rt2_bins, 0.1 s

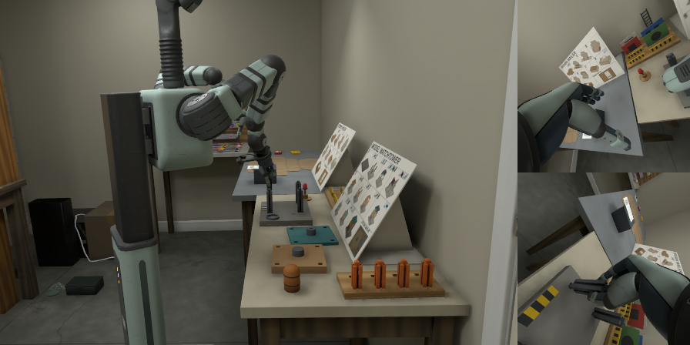R 429 110 899, 18 -20 -96, 53 84 -7, 11, tips 13 19 105, 14 47 106, 6 37 59, -8 34 53. L 422 255 1073, 0 0 -100, -100 0 0, 81, tips 13 10 103, 18 -89 104, 3 -89 105, -11 -90 102. Base. Camera -286 -1162 1267, 46 86 -22, 88 -47 -4

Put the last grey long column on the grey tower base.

0 128 128 127 127 128 128 255 128 128 128 128 128 128 128 128 128 128 128 128 128 128 128 128 128 128 0 128 128 128 128 128 128 128 128 128 128 128 128 128 128 128
